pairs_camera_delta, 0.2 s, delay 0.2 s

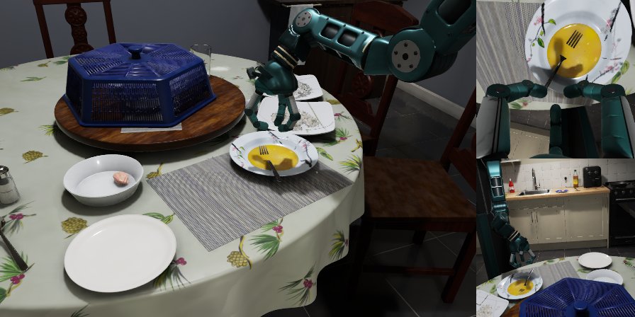R 87 -70 945, -1 92 40, 99 -5 13, 30, tips 0 -24 137, 20 12 137, -20 12 136. Camera 549, 2 -85 -52

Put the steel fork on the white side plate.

position x=-1 y=+32 z=+20 rotation rx=+0.0 ry=+0.0 rz=+0.0 thumb thumb_x=+0 thumb_y=+0 thumb_z=+0 index index_x=+0 index_y=+1 index_z=+0 middle middle_x=-1 middle_y=+0 middle_z=+0
